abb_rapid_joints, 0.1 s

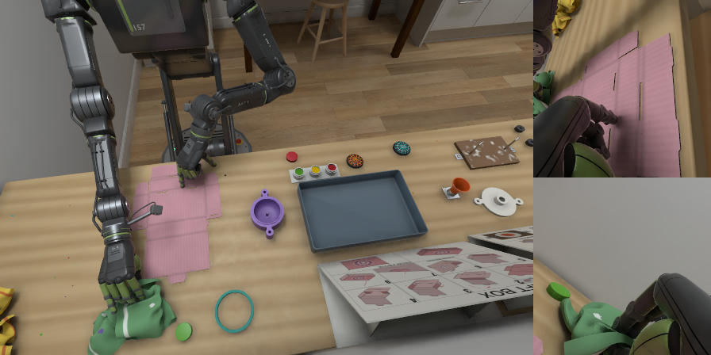R joints 56 -6 -10 18 -5 4 9, 788 -85 42, 65 11 -75, 74 14 66, 0, tips 17 32 123, 21 49 125, 5 47 125, -12 47 122, -28 88 110. L joints 30 28 -50 112 30 -70 -4, 444 54 12, 20 14 -97, -54 84 1, 72, tips 15 12 123, 15 -106 124, 6 -44 74, -10 -40 66, -21 -39 60. Torso joints 369. Base. Camera 920 207 749, -51 7 -86, 14 99 0
T_ROB_R: MoveAbsJ [56.3,-6.4,-10.2,18.0,-4.6,3.9,9.3], vmax, fine, tool0;
T_ROB_R: g_MoveTo 0.4;
T_ROB_R: Set_thumb [16.6,32.4,123.5];
T_ROB_R: Set_index [20.8,48.8,125.1];
T_ROB_R: Set_middle [4.7,46.6,125.3];
T_ROB_R: Set_ring [-12.0,46.7,122.0];
T_ROB_R: Set_little [-27.9,87.7,109.7];
T_ROB_L: MoveAbsJ [29.8,28.0,-50.1,112.1,30.1,-70.2,-4.3], vmax, fine, tool0;
T_ROB_L: g_MoveTo 72.3;
T_ROB_L: Set_thumb [14.7,12.4,122.8];
T_ROB_L: Set_index [15.1,-105.9,123.6];
T_ROB_L: Set_middle [6.0,-43.8,74.2];
T_ROB_L: Set_ring [-9.9,-39.8,66.2];
T_ROB_L: Set_little [-21.4,-39.1,59.9];
Set_torso [369.4];
Set_base [0.0,0.0,0.0];

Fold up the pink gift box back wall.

T_ROB_R: MoveAbsJ [56.4,-6.4,-10.1,17.8,-4.6,3.9,9.2], vmax, fine, tool0;
T_ROB_R: g_MoveTo 0.0;
T_ROB_R: Set_thumb [19.3,65.7,107.7];
T_ROB_R: Set_index [18.6,27.3,113.6];
T_ROB_R: Set_middle [5.3,36.6,119.4];
T_ROB_R: Set_ring [-12.0,47.5,121.9];
T_ROB_R: Set_little [-27.9,88.6,109.7];
T_ROB_L: MoveAbsJ [30.2,27.7,-51.0,111.0,30.4,-71.9,-4.7], vmax, fine, tool0;
T_ROB_L: g_MoveTo 57.4;
T_ROB_L: Set_thumb [14.6,12.3,122.9];
T_ROB_L: Set_index [21.0,-89.9,128.6];
T_ROB_L: Set_middle [5.8,-44.0,74.3];
T_ROB_L: Set_ring [-9.9,-39.7,66.2];
T_ROB_L: Set_little [-21.2,-39.2,60.3];
